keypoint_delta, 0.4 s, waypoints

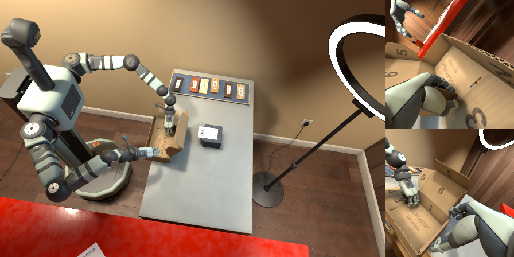R -146 1151 526, 2 90 43, 100 -6 7, 72, tips 13 0 106, 18 83 106, 3 86 105, -10 85 102. L -63 1306 744, 1 100 -4, 3 4 100, 16, tips 13 -30 103, 18 -56 104, 4 -61 104, -10 -56 102. Base. Camera 2179, 6 86 50, 100 -7 0

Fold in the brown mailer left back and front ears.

R511514570503520394475524461t500502500i500497500m500496500r500497500 L499514502498499509498500498t500504501i500497501m500498500r500498500 B500500500
